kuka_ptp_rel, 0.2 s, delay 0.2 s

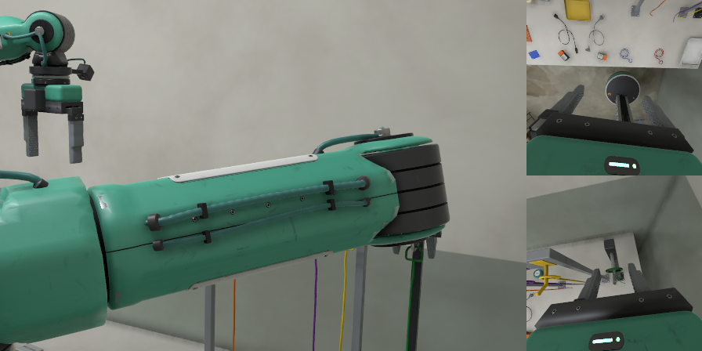R joints 97 31 -106 55 -91 45 -161, 906 -302 1264, 63 9 -77, 16 -99 2, 52. L joints 121 47 -100 102 -67 98 -125, 549 243 1421, 0 0 -100, 0 -100 0, 110. Torso joints 865. Camera -128 -662 1574, 82 55 -17, 56 -83 3

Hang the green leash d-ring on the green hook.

R: PTP_REL {A1 -0.44, A2 -0.51, A3 0.20, A4 -1.04, A5 0.30, A6 -0.15, A7 -0.65}
L: PTP_REL {A1 -0.03, A2 -0.01, A3 -0.01, A4 -0.06, A5 -0.01, A6 0.00, A7 -0.04}
